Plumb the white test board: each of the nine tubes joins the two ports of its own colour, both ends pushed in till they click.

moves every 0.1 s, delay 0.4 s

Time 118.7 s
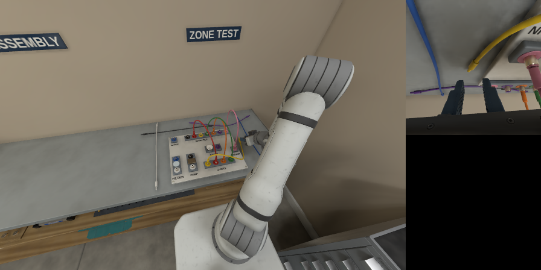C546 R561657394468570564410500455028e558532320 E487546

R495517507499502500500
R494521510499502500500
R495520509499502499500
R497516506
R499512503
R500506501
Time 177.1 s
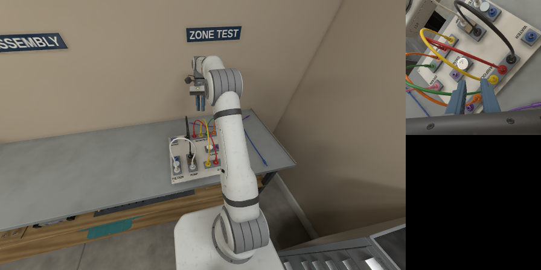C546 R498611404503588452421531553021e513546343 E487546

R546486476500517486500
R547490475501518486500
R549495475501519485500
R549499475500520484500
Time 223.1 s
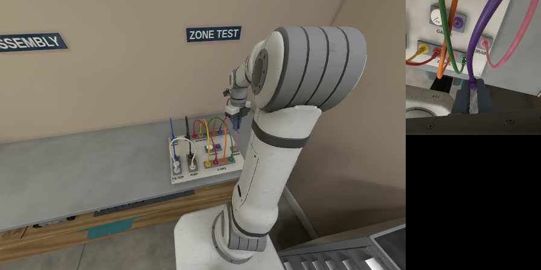C546 R540617370509599486581501559010e530517295 E487546

R488516499506485510500
R487513503507487512500
R486510505507488513500
R485506509507489514500
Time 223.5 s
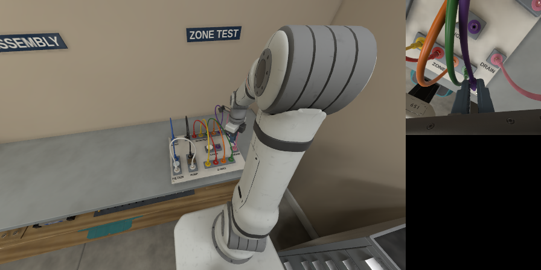C546 R537633366501600498561501580010e530517293 E487546

R484504512507491515500
R485503514507493517500
R487503515507494518500
R489503516507496518500
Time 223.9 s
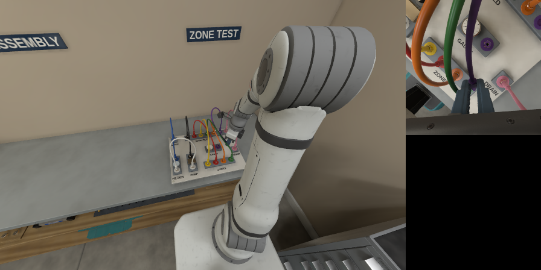C546 R531639367484598506543502590010e531517295 E487546

R491505517506498518500
R493508518506500518500
R495512517506502517500
R497515513505502513500
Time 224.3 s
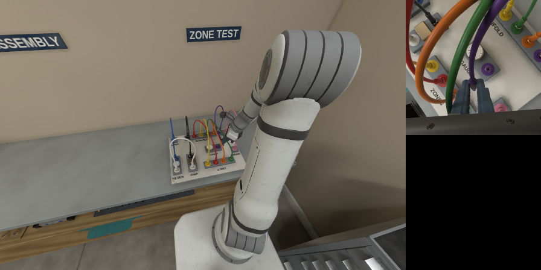C546 R525640372460591512533502595010e535519302 E487546

R499516508503501508500
R499511503502501504500
hold
hold
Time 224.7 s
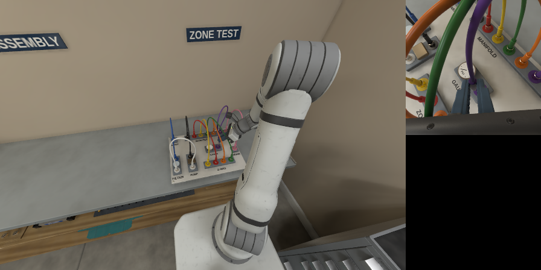C546 R521644379438576519532502595010e541525314 E487546

hold
hold
hold
hold
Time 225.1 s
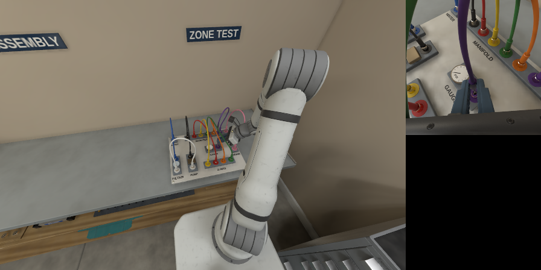C546 R521649381433570523533502594010e544529321 E487546

hold
R501501500
R502504500502500501500
R503507500503500503500
R503508499
R501507499
R500506500
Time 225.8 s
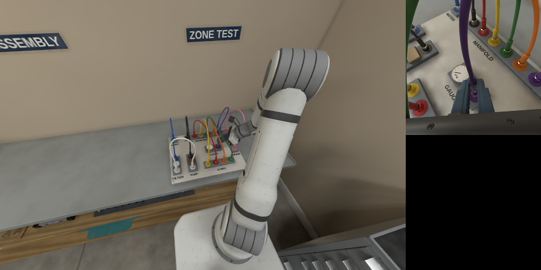C546 R521649381433570523533501594010e544529321 E487546

R499507500
R500510500
R500513500
R499516500
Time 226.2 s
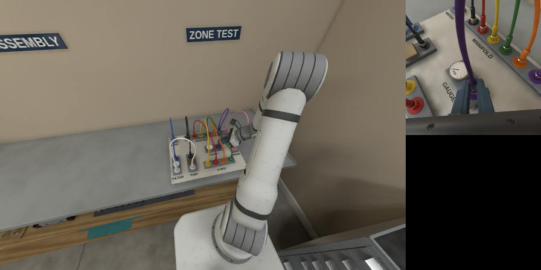C546 R522652381431568524533500594010e547531323 E487546

R499517501499500498500
R498518501
R498518501498500496500
hold
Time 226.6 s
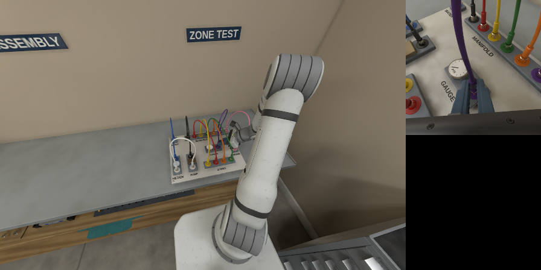C546 R522655381430567525533500594010e548533327 E487546

R498513501
R499507501498500497500
R500501500
R500499500499500498500
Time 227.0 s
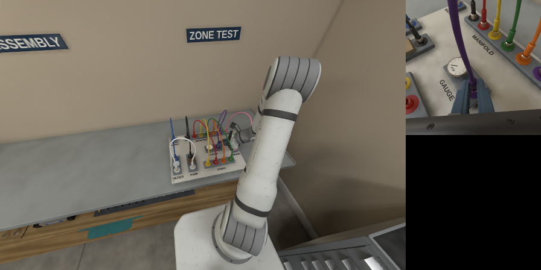C546 R522656382429566525533499595010e549534329 E487546

hold
hold
hold
hold
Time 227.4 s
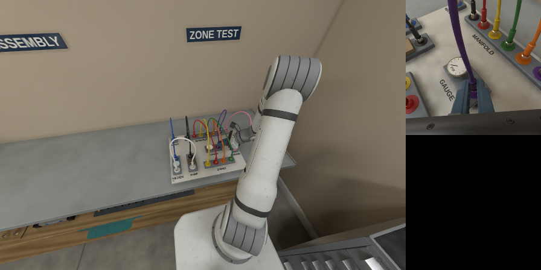C546 R522656381430567524533500595010e548534327 E487546

hold
hold
R501499500500500500514
R501500500
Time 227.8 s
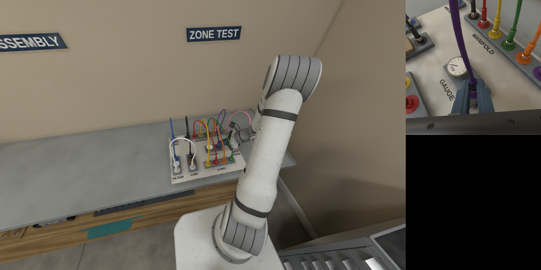C546 R522656381431568524533500595010e548533327 E487546

hold
hold
hold
hold
hold
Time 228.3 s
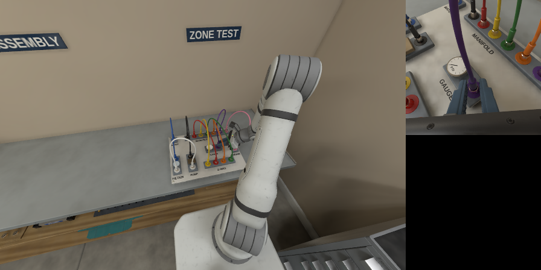C546 R522656381431568524532500595018e548533327 E487546

hold
R507493498500499500500
R515486496500497500500
R521481495500497500500
R522480495500497500500
R521479494500497500500
R521477494
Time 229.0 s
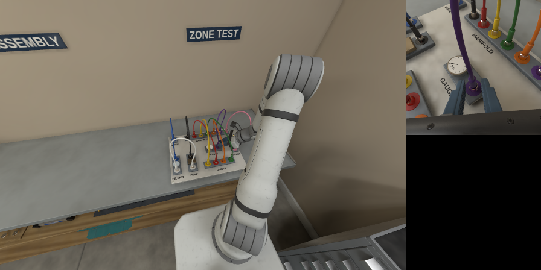C546 R524654380430568523531500595024e548533326 E487546

R523473493500499500500
R526468491500499500500
R529462490
R531457489
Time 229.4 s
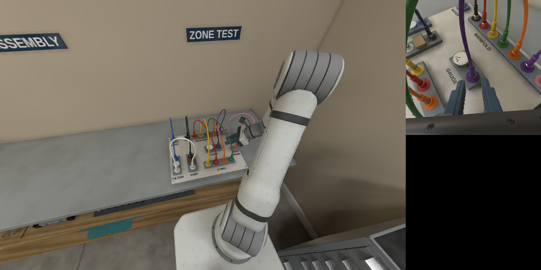C546 R533645378429568520527500596024e551530319 E487546

R533455489
R533455489
R535457491
R537459493
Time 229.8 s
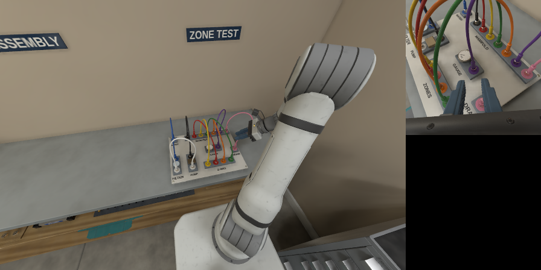C546 R545631375429568520527499596024e551525310 E487546

R538464495
R537470497
R531478500
R523485501
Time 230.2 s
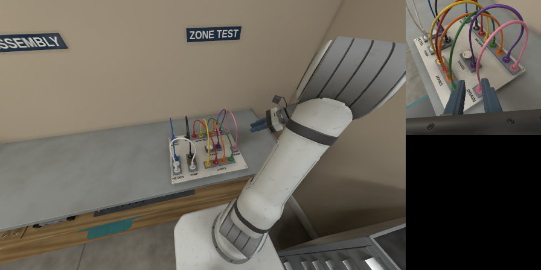C546 R560612371429568520527499596024e551521300 E487546

R512492500
R504498500
hold
hold
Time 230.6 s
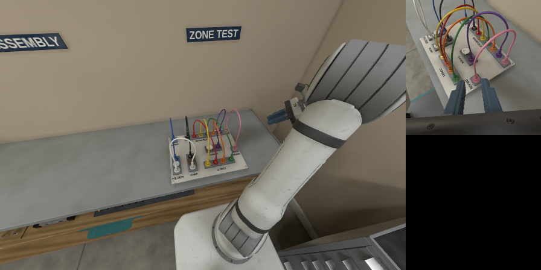C546 R573601370429568520527499596024e555522298 E487546

hold
hold
hold
hold
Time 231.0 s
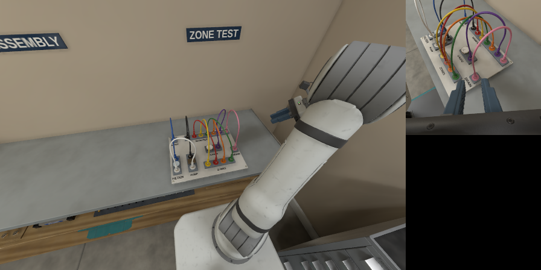C546 R576599370429568520527499596024e556522299 E487546

hold
hold
hold
hold
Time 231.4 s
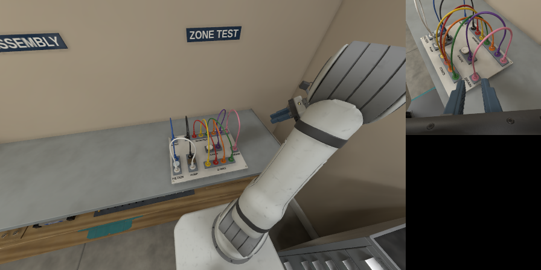C546 R576599370429568520527499596024e556522299 E487546

hold
hold
hold
hold
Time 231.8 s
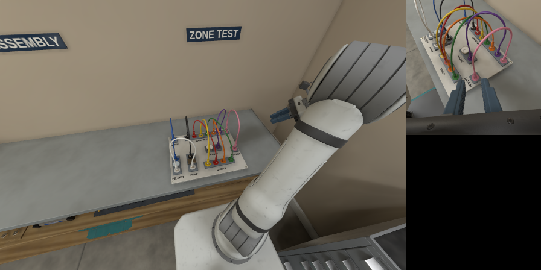C546 R576599370429568520527499596024e556522299 E487546

hold
hold
hold
hold
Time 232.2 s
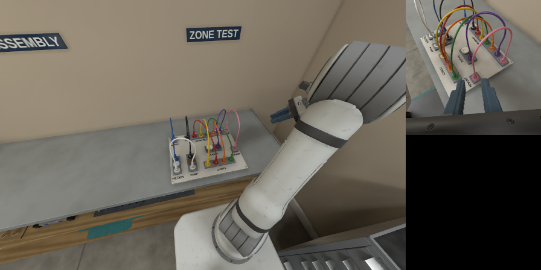C546 R576599370429568520527499596024e556522299 E487546

done
